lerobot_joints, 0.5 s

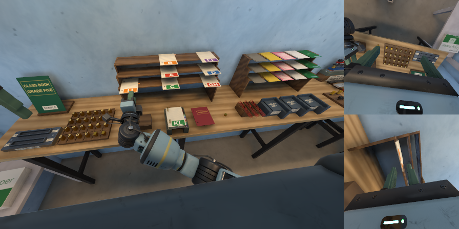R joints 54 -14 -56 81 -57 -62 157, 594 115 1022, 100 3 0, 0 1 100, 28. L joints 132 70 -83 114 -71 112 -132, 384 369 1172, 0 0 -100, 0 100 0, 110. Torso joints 459. Base. Head -8 49. Camera 158 -11 1373, 65 -9 -76, -14 -99 0
{"right_j1.pos": 53.9, "right_j2.pos": -13.8, "right_j3.pos": -55.7, "right_j4.pos": 80.7, "right_j5.pos": -57.3, "right_j6.pos": -62.4, "right_j7.pos": 157.0, "right_grip.pos": 25, "left_j1.pos": 132.1, "left_j2.pos": 70.4, "left_j3.pos": -82.6, "left_j4.pos": 113.6, "left_j5.pos": -70.9, "left_j6.pos": 112.5, "left_j7.pos": -132.4, "left_grip.pos": 100, "t1.pos": 459.2, "forward.pos": 0.0, "left.pos": 0.0, "turn_left.pos": 0.0, "pan.pos": -8.1, "tilt.pos": 49.1}

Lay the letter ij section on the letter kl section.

{"right_j1.pos": 58.4, "right_j2.pos": -14.9, "right_j3.pos": -54.3, "right_j4.pos": 73.2, "right_j5.pos": -55.7, "right_j6.pos": -59.2, "right_j7.pos": 160.2, "right_grip.pos": 25, "left_j1.pos": 132.1, "left_j2.pos": 70.4, "left_j3.pos": -82.6, "left_j4.pos": 113.6, "left_j5.pos": -70.9, "left_j6.pos": 112.5, "left_j7.pos": -132.4, "left_grip.pos": 100, "t1.pos": 459.1, "forward.pos": -0.1, "left.pos": -0.1, "turn_left.pos": 0.0, "pan.pos": -8.1, "tilt.pos": 49.1}
